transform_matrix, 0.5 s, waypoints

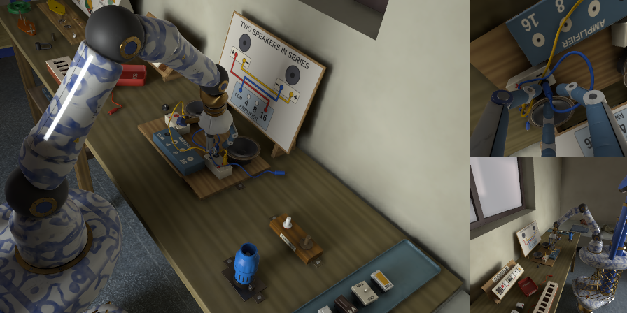R 553 -62 84, 22 6 -97, 93 28 23, 27, tips 0 -21 147, 19 11 147, -19 11 147. Base. Camera -201 -609 850, 64 41 -65, 59 -80 8
matrix: -0.283 0.934 0.218 0.553 0.959 0.276 0.063 -0.062 -0.001 0.227 -0.974 0.084; gripper: 0.027; thumb: 0.000 -0.021 0.147; index: 0.019 0.011 0.147; middle: -0.019 0.011 0.147
base: 0.000 0.000 0.000

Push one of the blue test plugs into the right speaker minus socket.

matrix: -0.283 0.934 0.218 0.555 0.959 0.276 0.063 -0.061 -0.001 0.227 -0.974 0.084; gripper: 0.007; thumb: 0.000 -0.010 0.147; index: 0.010 0.006 0.147; middle: -0.010 0.006 0.147
